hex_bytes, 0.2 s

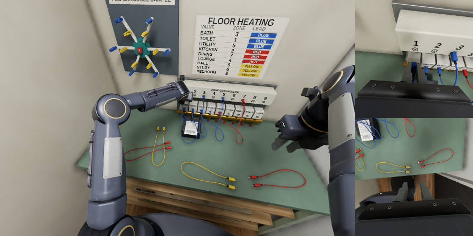R 321 346 238, 3 99 15, 98 0 -19, 32. L 40 488 687, 12 71 69, 98 0 -17, 13. Base. Camera 709, 0 69 73, 100 0 0

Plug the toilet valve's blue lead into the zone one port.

800800800800800800B4986A7FC864800800800FEF800800800
